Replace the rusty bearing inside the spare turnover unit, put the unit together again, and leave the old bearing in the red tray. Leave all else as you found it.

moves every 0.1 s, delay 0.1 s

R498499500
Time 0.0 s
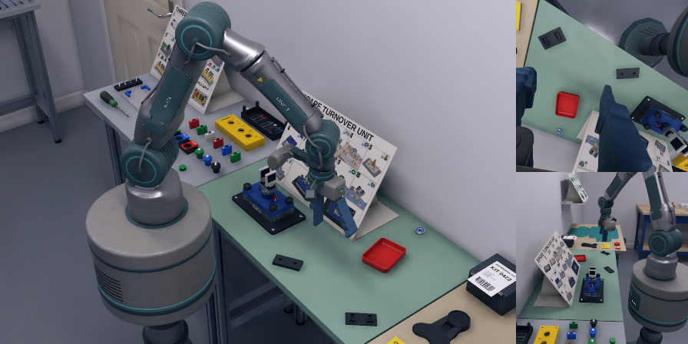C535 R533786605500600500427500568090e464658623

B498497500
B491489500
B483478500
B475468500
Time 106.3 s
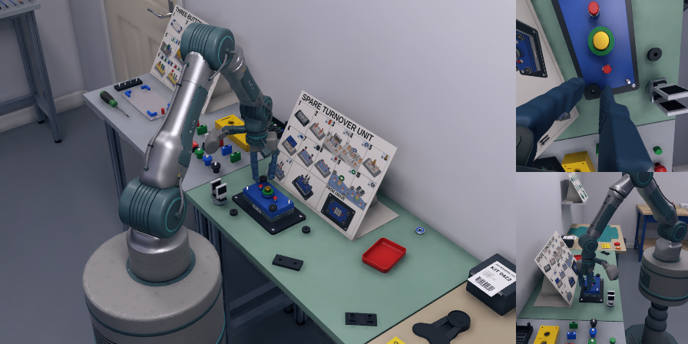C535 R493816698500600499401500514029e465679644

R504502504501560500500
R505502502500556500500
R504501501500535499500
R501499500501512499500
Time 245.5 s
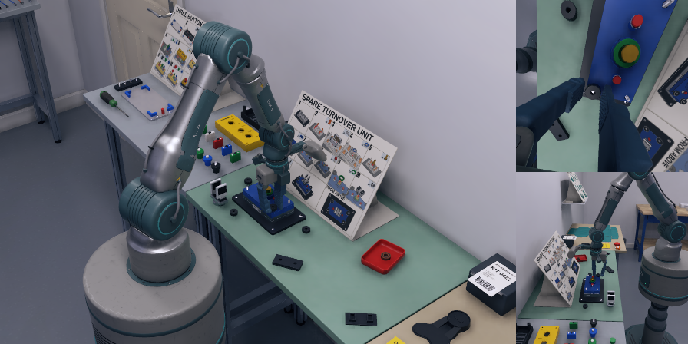C535 R507817664500600500569500572029e473671627

R492495502500440501500
R492495500500440501500
R492496498500441501500
R493498497500441501500
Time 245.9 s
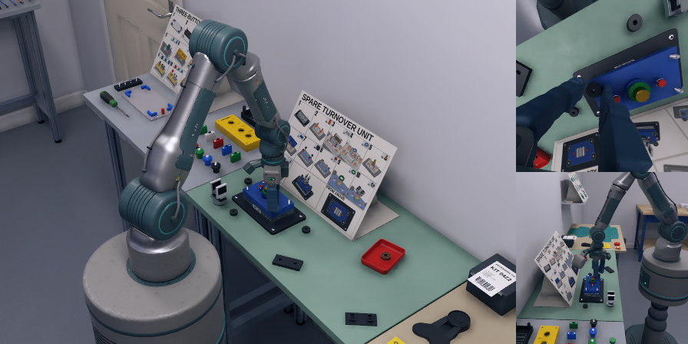C535 R503816665500600500487500599029e471670627

R493499496501441501500
R494499495501440501500
R495499493500440500500
R497499493500441500500
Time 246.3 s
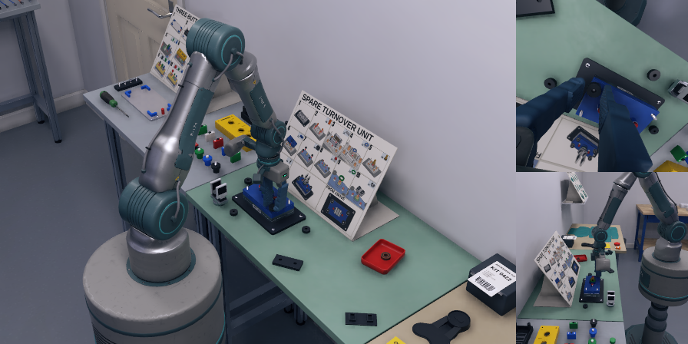C535 R501816663500600500414500551029e470669626

R498499492500441501500
R500499491500440501500
R501499491500440500500
R502499492500441500500
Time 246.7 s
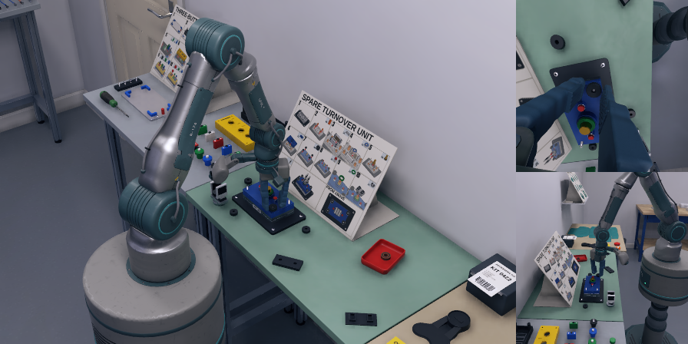C535 R501816660500600501406500465029e470668625

R504499493500441500500
R506499494500440500500
R507499496500440499500
R508499498500440499500
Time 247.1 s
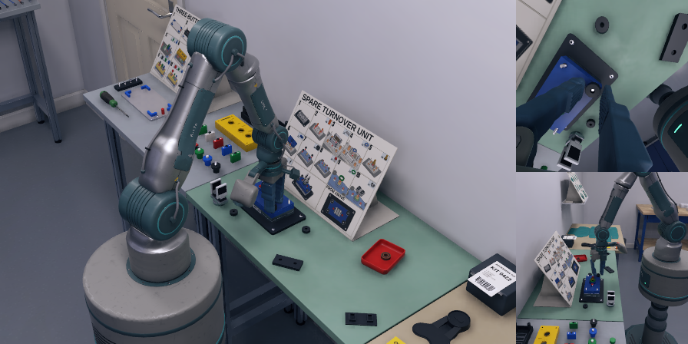C535 R503816657499600501468500405029e472668623

R508499500500441499500
R507499501500445500500
R502503502500465500500
R499507503500487499500
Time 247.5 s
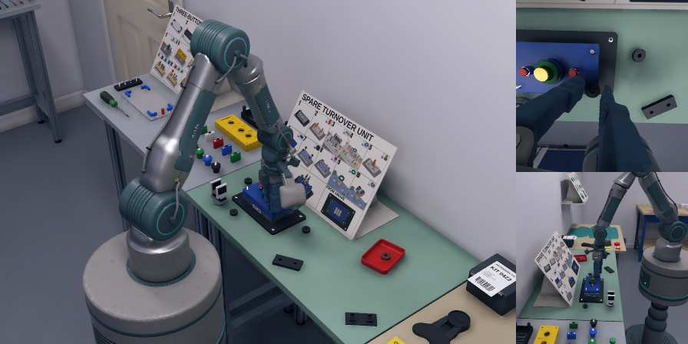C535 R506816658499600500549501413029e474669624

R498506502
hold
hold
hold
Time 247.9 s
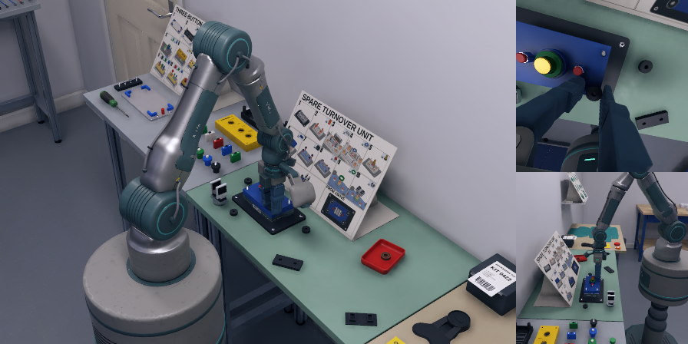C535 R506818659500600500553500415029e474670625

R499498500500501500471
R499499500500505500500
R497499499500525500500
R495499498500547500500
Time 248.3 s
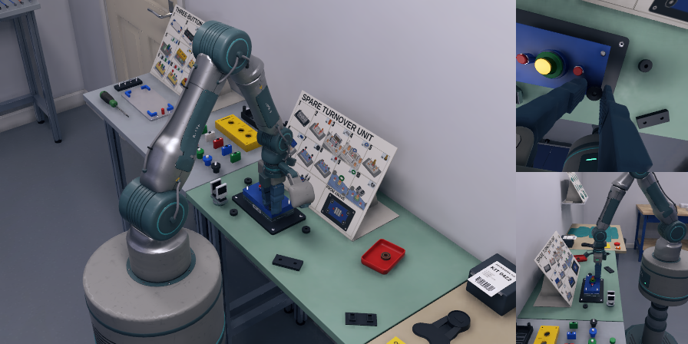C535 R505818659500600500546500411022e474670626

R494499499500558500500
R494499500500560500500
R494499501501560500500
R494499502501559500500
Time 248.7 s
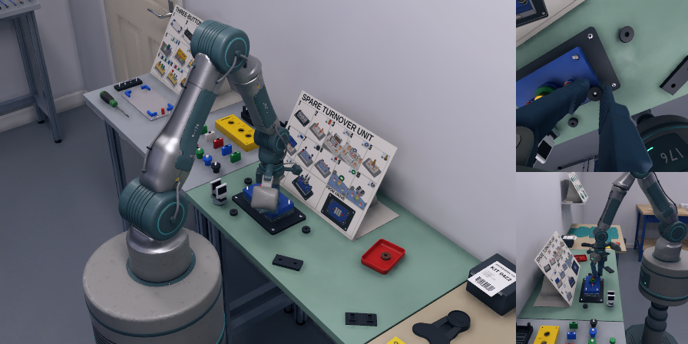C535 R503818659500600499463499407021e473670626

R495499503501559500500
R496499504501560499500
R498499505500560499500
R499499505501559499500
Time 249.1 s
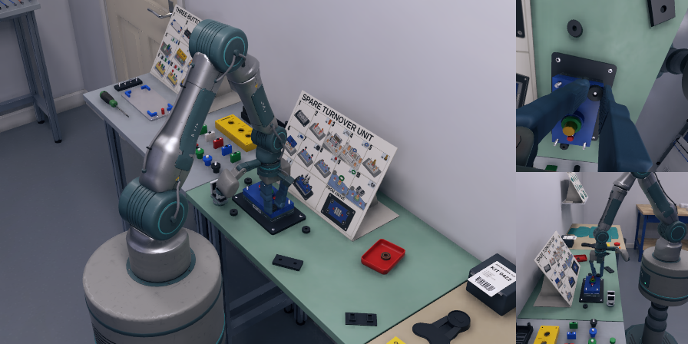C535 R501818660500600499404500471022e472670627

R500499505501559499500
R502499505501560499500
R503499505501560499500
R504499504500559499500
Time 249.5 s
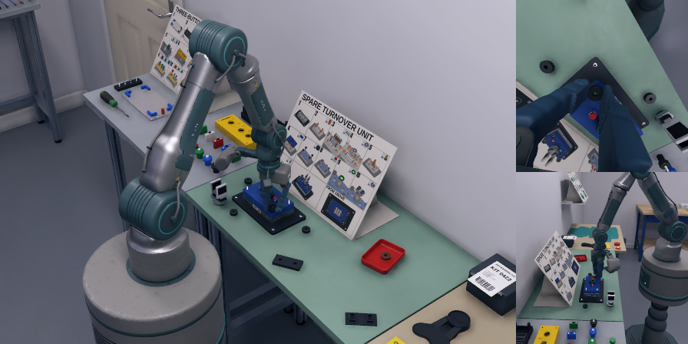C535 R501818663499600500417500556021e472671628

R505499503500559499500
R506499502500559499500
R506499500499559499500
R506499499499560499500
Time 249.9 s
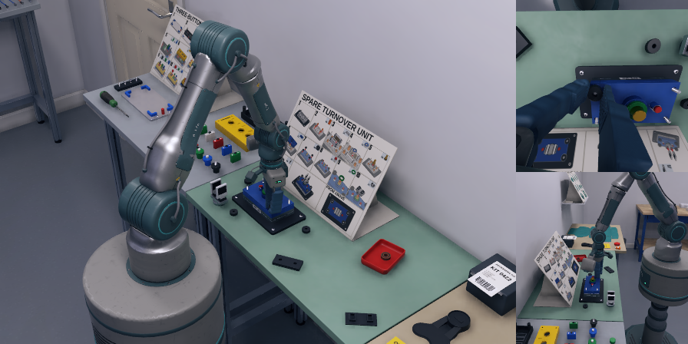C535 R503818664499600501492499600022e473671628

R506499497499560499500
R506499496499559499500
R505499495498559499500
R504499494498555499500
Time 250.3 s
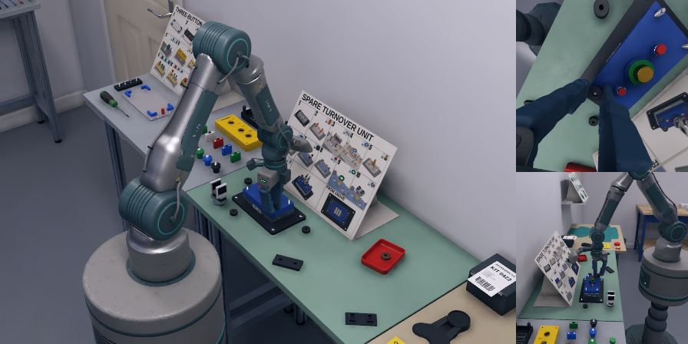C535 R506818663499600501573500569022e474671627

R502499496499535499500
hold
R500499499499501500500
hold
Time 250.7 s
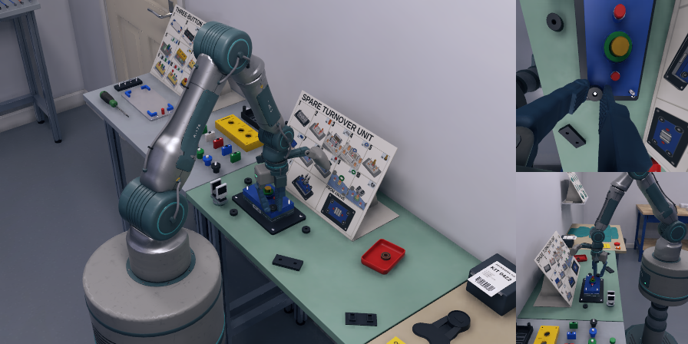C535 R506818662500600501595500532022e474671627

hold
R501499499499499500510
R502499500500495500507
R501497502500475499500
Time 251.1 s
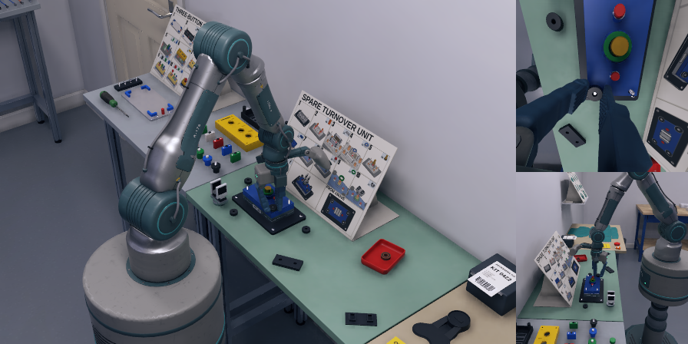C535 R507818663500600500594500535032e475671627

R497495504501453499500
R494494505501442499500
R493495503502440499500
R493494502503440499500
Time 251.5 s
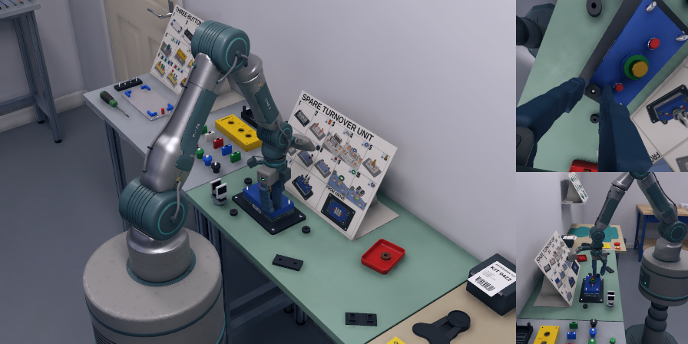C535 R505817665501600502542498591029e473670627

R492494501503440500500
R492497499502441501500
R492502497502442502500
R493504496502442502500
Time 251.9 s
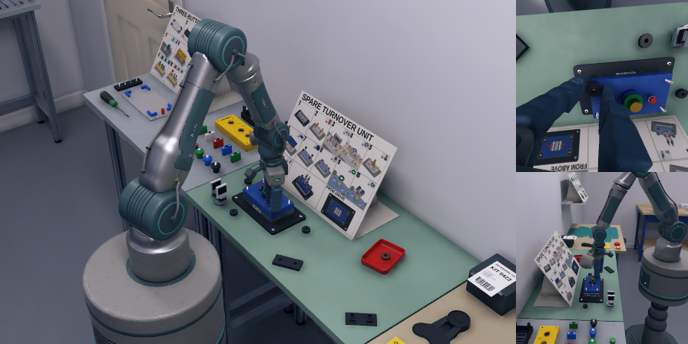C535 R502816665498600505456494590029e472669626

R494504494502441502500
R496503493501441503500
R498503492501443503500
R499502495501463502500
